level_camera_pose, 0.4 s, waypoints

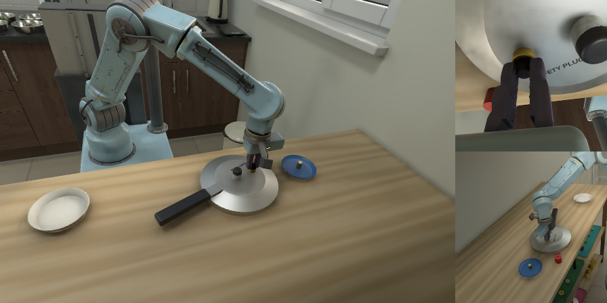R 112 452 515, -1 100 0, -93 -1 -37, 13. Camera 509, 6 63 78, 99 -10 0
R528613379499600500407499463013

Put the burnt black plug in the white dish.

R528612379499600500407499463000
